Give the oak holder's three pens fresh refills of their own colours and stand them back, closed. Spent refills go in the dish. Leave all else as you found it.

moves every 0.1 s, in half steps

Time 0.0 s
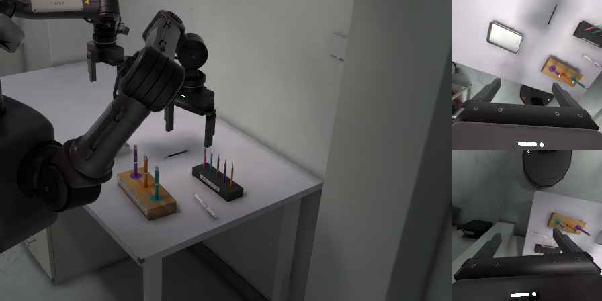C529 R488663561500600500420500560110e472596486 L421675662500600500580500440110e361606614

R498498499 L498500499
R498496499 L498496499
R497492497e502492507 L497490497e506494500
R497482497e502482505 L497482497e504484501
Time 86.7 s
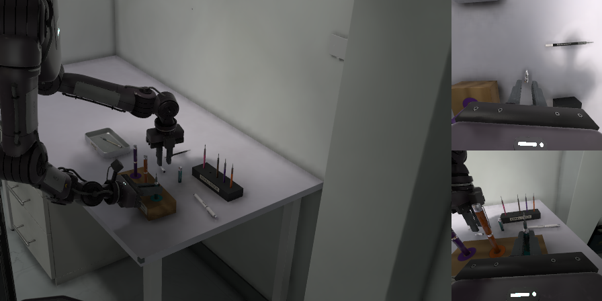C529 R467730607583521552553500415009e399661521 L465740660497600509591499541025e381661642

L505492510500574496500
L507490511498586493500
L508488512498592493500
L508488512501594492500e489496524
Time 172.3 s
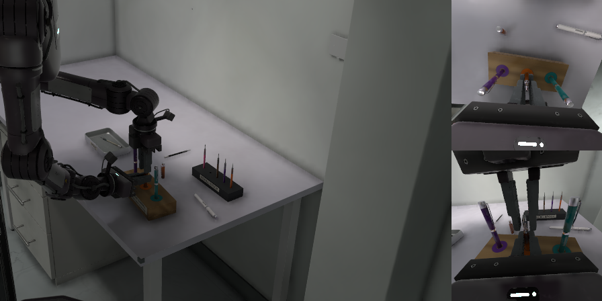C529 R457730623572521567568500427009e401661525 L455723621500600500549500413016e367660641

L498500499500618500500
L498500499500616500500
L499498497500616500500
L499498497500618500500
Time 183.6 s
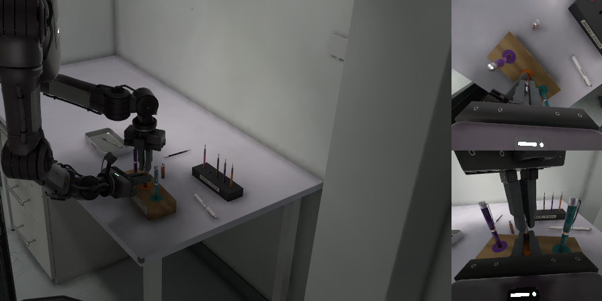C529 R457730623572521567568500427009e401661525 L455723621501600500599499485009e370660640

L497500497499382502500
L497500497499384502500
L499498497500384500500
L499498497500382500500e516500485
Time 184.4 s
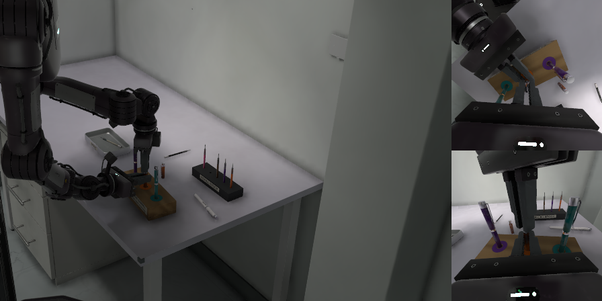C529 R457730623572521567568500427009e401661525 L454723621500600500494500600009e376661636

L499500497500438500500e505500491
L499500497500478500500
hold
hold
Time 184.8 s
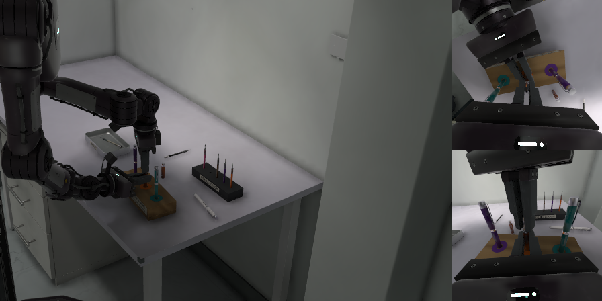C529 R457730623572521567568500427009e401661525 L454723621500600500476500597009e377661635

L498494499
L498492499
hold
hold
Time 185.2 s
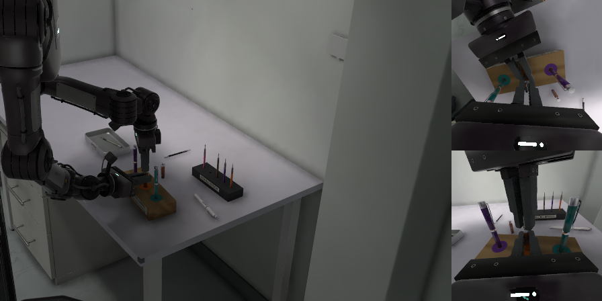C529 R457730623572521567568500427009e401661525 L454722620500600500476500597009e377661637

hold
L500490500
L500480500
L500468500500502500500e512498554
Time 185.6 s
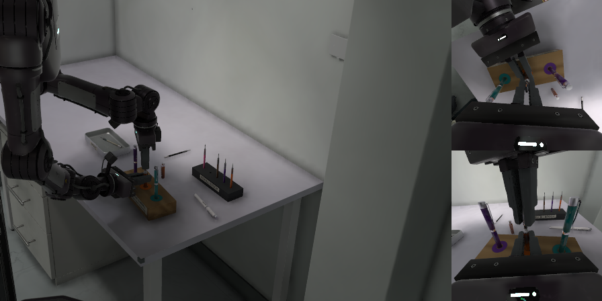C529 R457730623572521567568500427009e401661525 L455720620500600500476500597009e378661640

L502458501503506499500e513494567
L507454505507518498500
L517456511513534500500
L532472518518554503500
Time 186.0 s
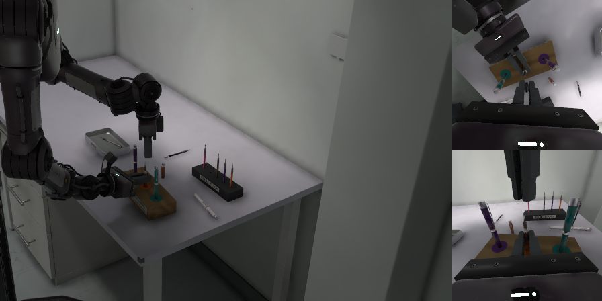C529 R457730623572521566568500427009e401661525 L458710622501600508496492600009e385659656

L544488525520572503500
L552506526516580504500
L555520529511584506500
L553532529504588508500
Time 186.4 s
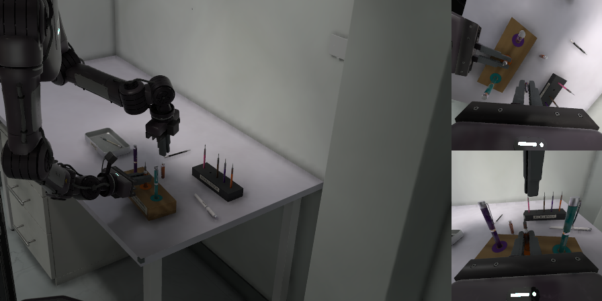C529 R457730623572521567568500427009e401661525 L470713629504598517555484582009e390658655

L550538527499588508500
L543544527497588507500
L536550529497588507500
L529554526497588507500
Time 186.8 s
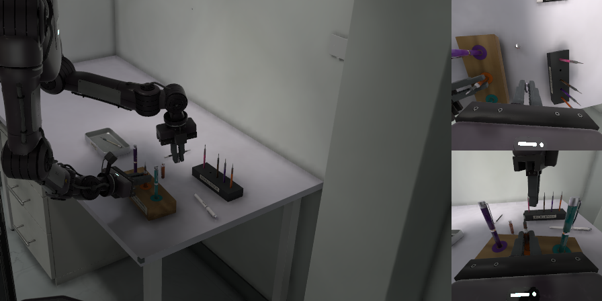C529 R457730623572521567568500427009e401661525 L479723635507599511595490530009e388660643

L523554524496588509500
L516556521496588511500
L509560516494586511500
L504560512492576510500
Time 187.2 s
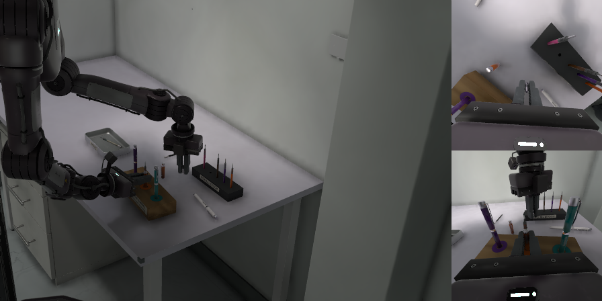C529 R457730623572521567568500427009e401661525 L483737639503600504594498466009e392660640

L500554506493558508500
L499544502494536504500
L497536501497518501500
L497522501
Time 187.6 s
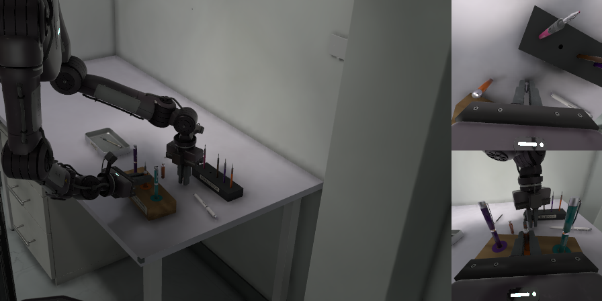C529 R457730623572521567568500427009e401661525 L483746640500600500583500444009e398659640

L497514501500502500516
hold
hold
hold
